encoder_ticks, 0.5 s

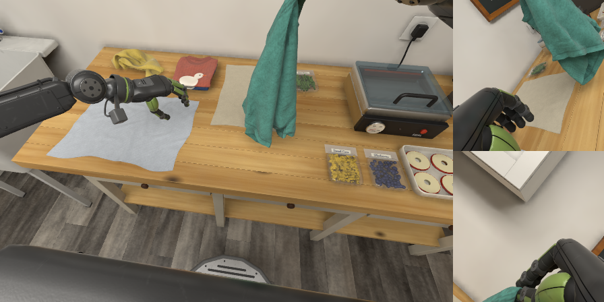R joints 94 35 -62 118 38 -82 62, 543 -55 1287, 59 15 -79, 77 20 61, 0, tips 16 41 125, 23 52 126, 8 52 126, -12 47 121, -28 49 109. L joints 66 69 -78 106 101 -27 -26, 518 218 985, 23 -26 -94, -62 70 -35, 50, tips 15 -14 124, 22 -80 126, 4 -79 125, -12 -80 122, -27 -82 110. Torso joints 471. Base. Head 8 56. Camera 106 11 1428, 55 8 -83, 14 -99 0
3112,2441,1340,3393,2485,1115,2749,0,16,41,125,23,52,126,8,52,126,-12,47,121,-28,49,109,2799,2831,1162,3250,3196,1742,1749,50,15,-14,124,22,-80,126,4,-79,125,-12,-80,122,-27,-82,110,471,0,0,2048,2140,2685

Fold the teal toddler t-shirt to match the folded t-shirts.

3119,2435,1341,3390,2481,1113,2749,0,22,86,98,18,26,113,5,38,119,-12,48,122,-28,49,109,2795,2835,1167,3252,3209,1738,1733,50,15,-14,125,21,-80,126,4,-79,125,-13,-80,121,-27,-82,110,471,0,0,2048,2138,2685
